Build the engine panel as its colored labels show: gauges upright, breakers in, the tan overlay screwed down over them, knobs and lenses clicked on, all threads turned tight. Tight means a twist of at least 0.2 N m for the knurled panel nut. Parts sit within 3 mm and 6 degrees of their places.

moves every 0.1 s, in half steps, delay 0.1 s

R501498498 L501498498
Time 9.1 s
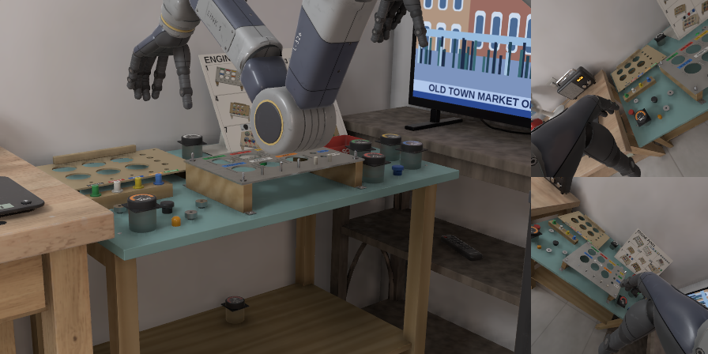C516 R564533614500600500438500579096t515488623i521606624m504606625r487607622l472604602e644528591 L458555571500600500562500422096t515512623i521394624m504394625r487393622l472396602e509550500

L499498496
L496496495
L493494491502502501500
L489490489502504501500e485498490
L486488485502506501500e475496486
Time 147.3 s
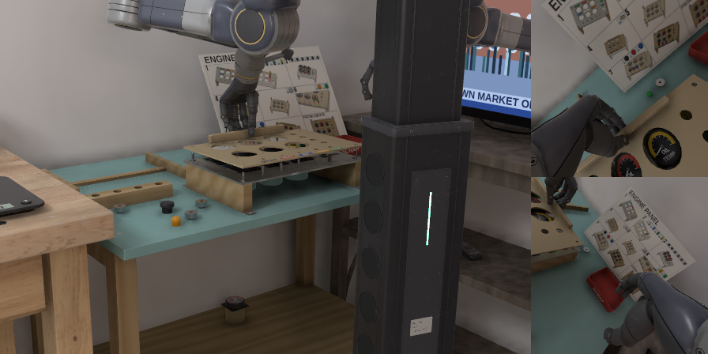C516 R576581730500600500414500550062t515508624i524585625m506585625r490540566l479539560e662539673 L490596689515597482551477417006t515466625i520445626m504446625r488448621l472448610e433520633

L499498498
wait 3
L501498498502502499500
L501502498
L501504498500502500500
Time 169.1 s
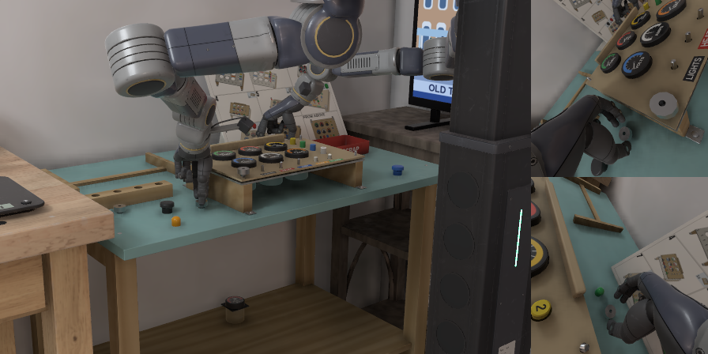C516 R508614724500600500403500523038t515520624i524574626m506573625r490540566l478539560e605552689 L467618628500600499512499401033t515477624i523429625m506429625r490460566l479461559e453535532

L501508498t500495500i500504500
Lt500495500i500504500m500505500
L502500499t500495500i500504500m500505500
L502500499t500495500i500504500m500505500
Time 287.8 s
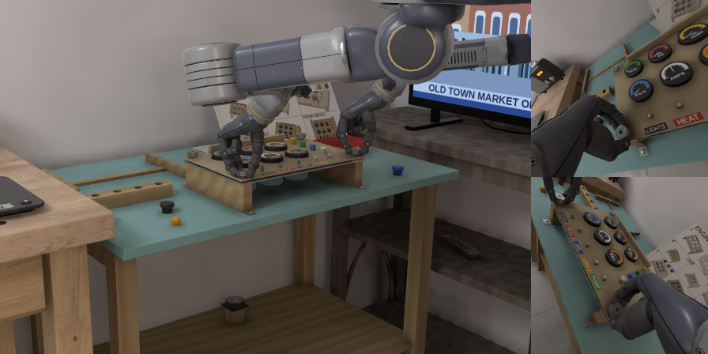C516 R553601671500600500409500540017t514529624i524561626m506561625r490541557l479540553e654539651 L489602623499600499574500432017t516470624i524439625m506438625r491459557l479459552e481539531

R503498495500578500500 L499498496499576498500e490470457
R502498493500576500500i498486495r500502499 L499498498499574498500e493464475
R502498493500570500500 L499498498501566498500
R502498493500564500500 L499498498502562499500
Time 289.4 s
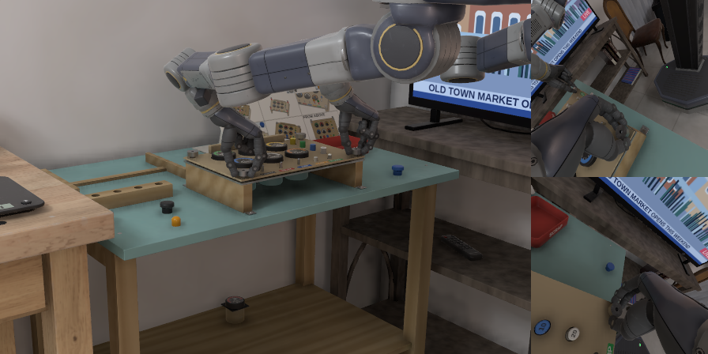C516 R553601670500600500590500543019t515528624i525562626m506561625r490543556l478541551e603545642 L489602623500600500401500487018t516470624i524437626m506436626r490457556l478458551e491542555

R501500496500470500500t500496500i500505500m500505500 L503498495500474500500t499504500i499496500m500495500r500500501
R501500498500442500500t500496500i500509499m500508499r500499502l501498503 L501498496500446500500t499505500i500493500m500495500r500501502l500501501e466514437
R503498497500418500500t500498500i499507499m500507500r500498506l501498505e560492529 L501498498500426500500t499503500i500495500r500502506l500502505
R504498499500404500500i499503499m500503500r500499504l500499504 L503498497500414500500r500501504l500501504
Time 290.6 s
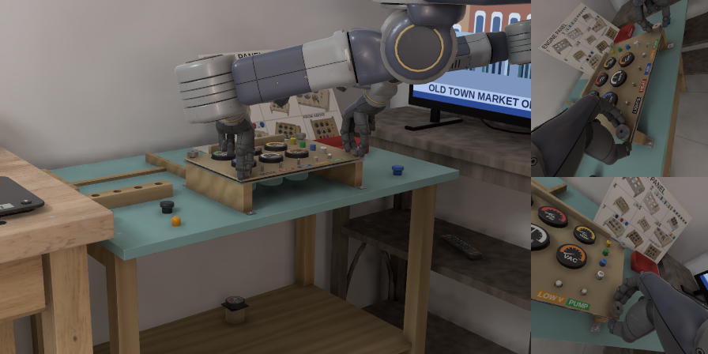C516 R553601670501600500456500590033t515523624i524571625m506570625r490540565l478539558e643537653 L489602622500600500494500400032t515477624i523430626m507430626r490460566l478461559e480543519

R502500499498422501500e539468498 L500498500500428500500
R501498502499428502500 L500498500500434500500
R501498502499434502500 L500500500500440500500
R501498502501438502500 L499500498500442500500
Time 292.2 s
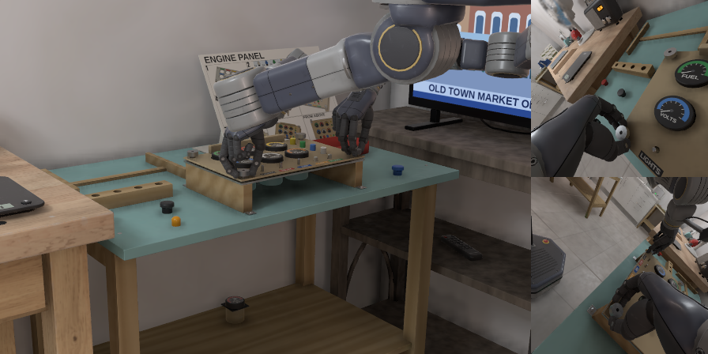C516 R553601670500600499435499424022t515527624i524565625m506563626r490540566l479539559e631545651 L489601623500600500599500516020t515472625i524438626m507437627r490460566l478461559e493552552

Ri500496500m500501499 Lt501484496i499507497m499509496r500499498l501500498
Ri500496500 Lt502472490i498512494m499514493r500500497
Ri500498500 Lt503471488i497514494m499514493l501500497
Rt501509499i499497499m500496499 L502498493t502475491i497512496m499513494r500500497
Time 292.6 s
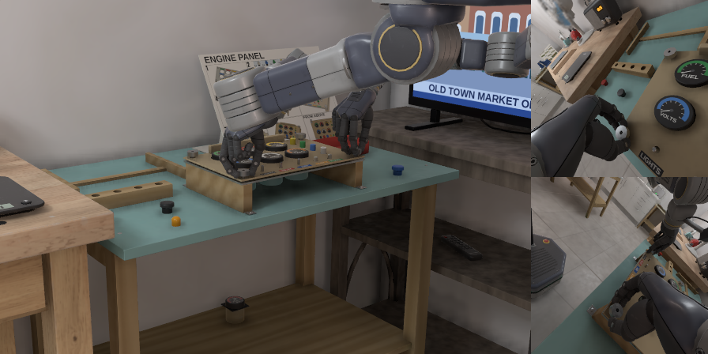C516 R553601670500600499435500424023t515525624i524561625m506564625r490540566l479539559e631545651 L489602623500600500599500515017t516470625i524439625m506438626r490460564l479461558e493552552

R501500498502516499500t502521494i498491496m499490496r500500497l500500498 L500498494502516499500t502476491r500500497l501500498
R502500499502558499500t503531488i497485494m499485493e564508499 L500498494500554500500t501473489i498515494m499515493r500500497l500500498
R502498499500588500500t503528489m499486494r500500497l501500497 L500498494500584500500t501470487i498516493m500516492r500500497l500500498
R502498499501594502500t503530488i497484494m500485493r500500497e583500494 L498498494500588500500t501467486i497518493m500517492l500500498e463488419
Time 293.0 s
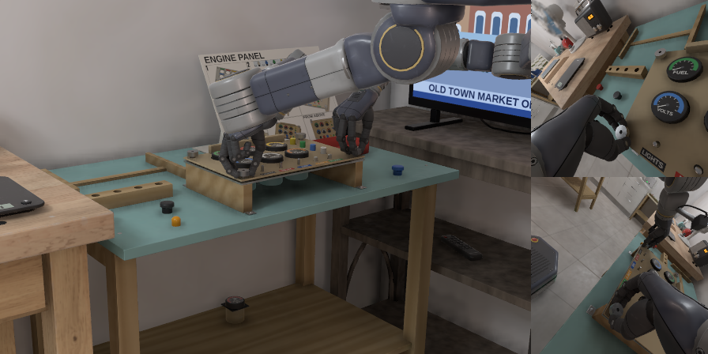C516 R553602670501600500421501438016t515530623i524560625m506562624r490540564l479539557e638546651 L489602623500600500600500497016t517470624i524439626m506438625r490460561l479461555e490552547

R502498499501590502500t503529488r500500497l501501498 L499498496500584500500r500499497l500499498
R501498498500580500500r500500497l500500498 L499498496500576500500l500499498e477486432
R503498497500572500500m498484493r500500497l500500498e527476501 L497498497502570499500t500467485
R504498499500568500500 L497498497502566499500
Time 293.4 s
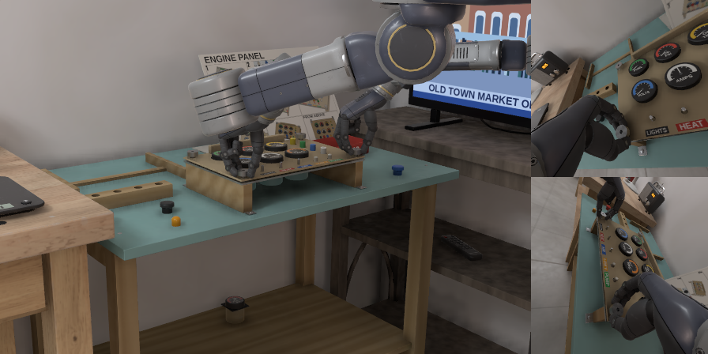C516 R553602670500600500400500500016t514530623i524559625m507563625r490540561l479540555e653543650 L489602622500600499579500438016t517469624i524439625m507438625r490459558l479460553e483549531

R504498499502568499500t505529488r500501497l500501498 L497498497500564500500r499499499l500499499
R502498499501568498500 L497498497500564500500e489470468
R502498499499568498500 L497498497500564500500e489462474
R502498499500570500500t508527489m501484492r499501499l500501499e469520502 L497498497500566500500r500498499l500499499
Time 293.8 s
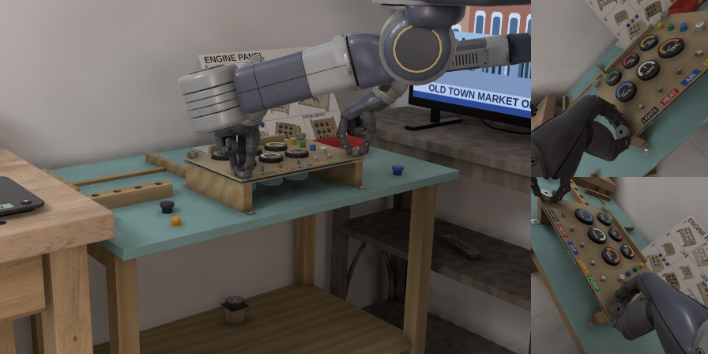C516 R553602670500600500413500549015t512531623i525559625m505563625r490541557l479540552e654538651 L489602623500600499540499408016t517469624i524439625m507438625r490459557l478459551e481545521

R504498499502572499500t508526490i496485494l500501499 L497498497502568499500
R504498499502574499500t509528488i496484493m500483492r499501499e447518504 L496498499502568501500
R504498499499576498500r500502499 L496498499502570501500
R504498499499578498500 L498498499502574499500
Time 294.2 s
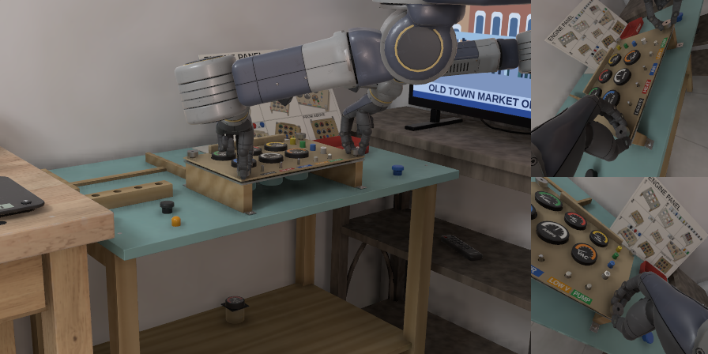C516 R553602670499600500450500587015t511532623i525559625m507563625r490542556l478542551e646543651 L489602623500600499490499400016t517469624i524439625m507438625r490457556l478458551e480543519

R504498499499584498500t511528488e416510496 L498498499500580500500t498468485
R506498498499596498500 L498498501500590500500
R506498498499604498500t514528488m499482491e395514481 L500498500500598500500
R508498498499606498500 L501498498502600499500t492468486i497520492m499514493
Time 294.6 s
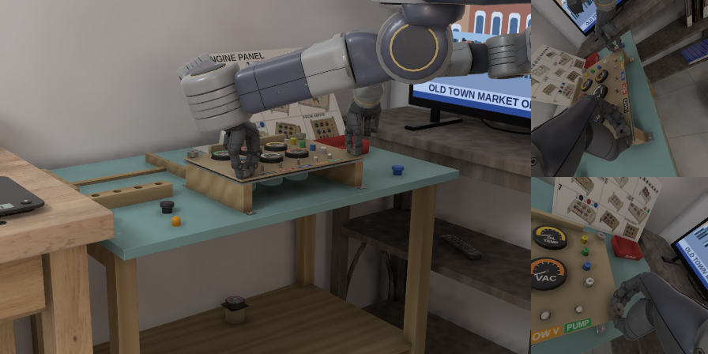C516 R552602670499600500512500599013t507532622i526557624m506564625r490543556l478542551e628546650 L488602623500600499435500424015t522469624i523438626m507440625r490457556l478458551e483547530

R511496495499594498500t521528489i495489495m499479490 L503498497502588501500
R512496492497556497500t524528488 L505496495501552502500t485468485m499509495
Rt508528488i497494497m500481492
R506494490501490502500t497522490i498491497m500479492 L507494494501492502500t489469486i499522492m499506497
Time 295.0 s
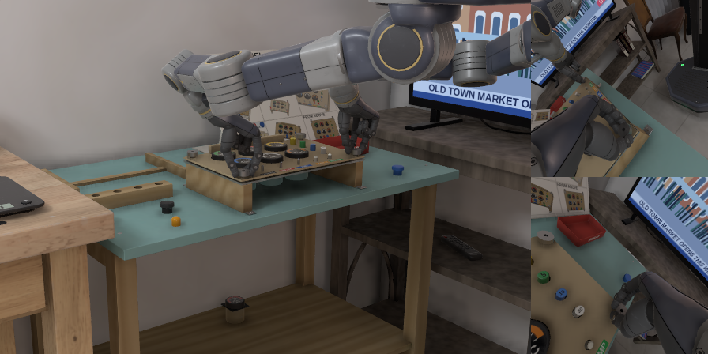C516 R551602672499600501567499574002t522540621i522550622m505564625r490543556l478542551e612549646 L488602624501600500404501472014t522468624i522435626m507445624r490457556l478458551e488544548

Rt494513494 Lt489468485i499524491
Rt495513494i499488496m500482493
R500498485t495514493i499486494m500481491 L506496498502502499500
Rt495515493i498485494m499481491
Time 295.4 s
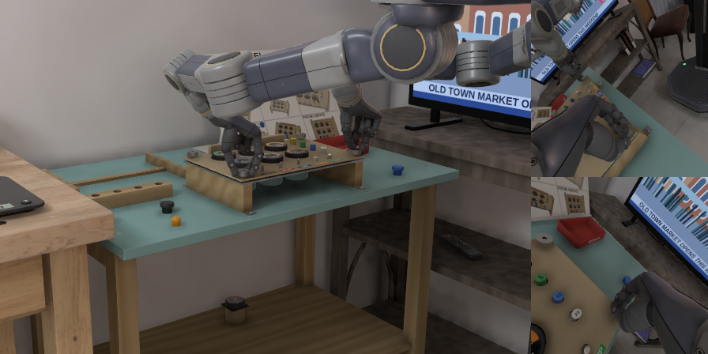C516 R552601673498600503564499577000t524549618i522553624m506560626r490543556l478542551e614549646 L488602624500600500405500468014t516469624i525436626m506443624r490457556l478458551e487545546

Rt495516492i496484493m499480490
Rt493509496i497486494m504485493 Lt496481494i497512496m500505498
Rt493506498i500487495m505487494 Lt500498500i500501500m500501500
Rt492503499i502488496m502487494 Lt500501500i500499500m500499500
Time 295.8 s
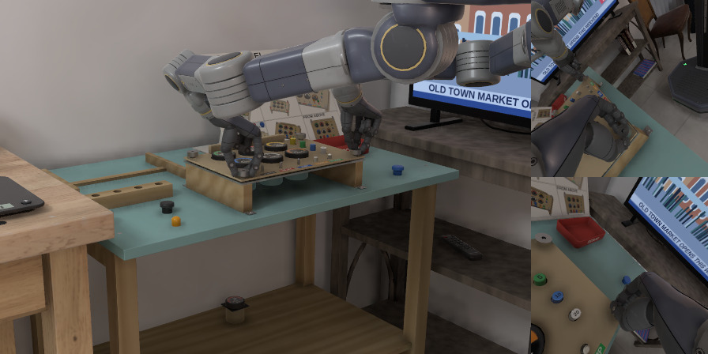C516 R552601672498600503564499576000t526549618i519555625m503559626r490543556l478542551e614549646 L488602624501600501405501467015t516470624i525436626m506443624r490457556l478458551e487545546

Rt490501500i500490497m501488495 L503496497t500502499i501497500m500497500
Rt490499501i499492497m501490496 Lt499502499i500496500m500496500
Rt489497502i499493497m500491496 Lt499504499i500493499m500490500r500501502l500501501
Rt489495502m499492496 Lt499507500i499493500m500488501r500502504l500501503
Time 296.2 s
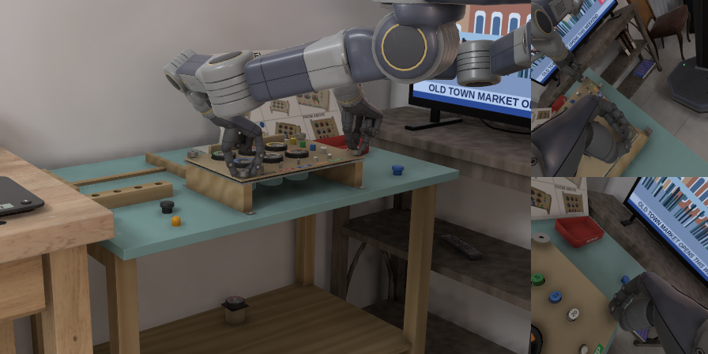C516 R553601672499600503565499576000t527548619i524555626m506559626r490543556l478542551e614549646 L489601624501600501405501468022t516474624i525434626m506440624r490457556l478458551e487545547

Rt489494503i499494498m500492497 Lt499506500r500503505l501502506
Lt499502501i499498500r500501506l501501504
Rt490496502i498493497m500491496 Lm500498500
Ri498493497 Lr500499503l500500502
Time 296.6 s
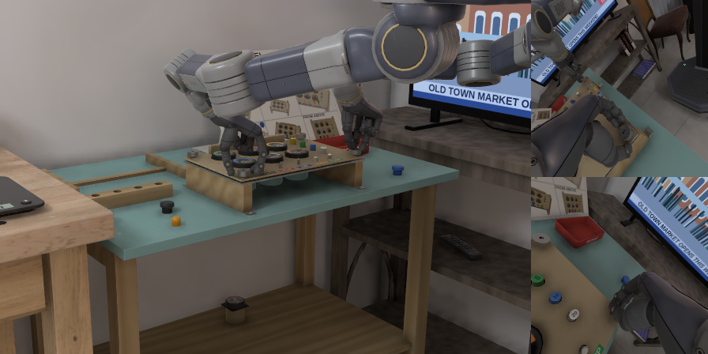C516 R553601672498600503565499576000t527548619i524556626m507559627r490543556l478542551e613549646 L489601624501600501405501468037t515480624i524427626m506429625r490460561l478460556e487545547

Rt490496502i499493498m499491496 Lt500499500r500500502
Lr500500502
Rt490497502i499492498 Ll500500501
Rt490496502 Lr500501501l500500501
Rt490495502i498493497 Lr500501501
Rt490494503m500492497 L501498496
Rt490493503i499494498 L500496494
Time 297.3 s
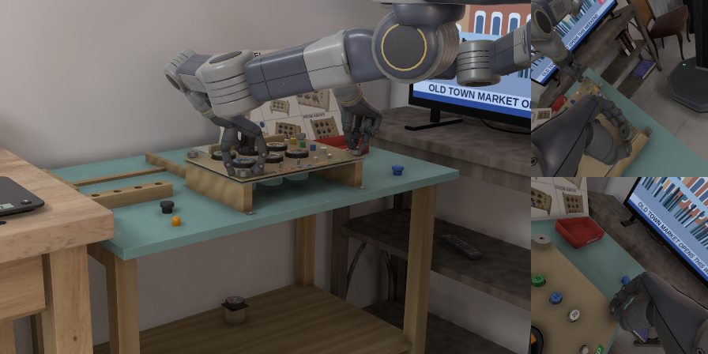C516 R552601673498600503565499576000t526548620i524555626m506559627r490543556l478542551e613549646 L489601624501600501405501468036t515479625i524427626m506428625r490460566l478460558e487545547

Rr500500501 Ll501501501
Ri499494498m499493497l500500501
Rt490492503r500499501
Rt490491503i499495498r500499501
Rt492491503m500494497r500499501l501499501
R496494485t492489504i499498499m500496498r500499502
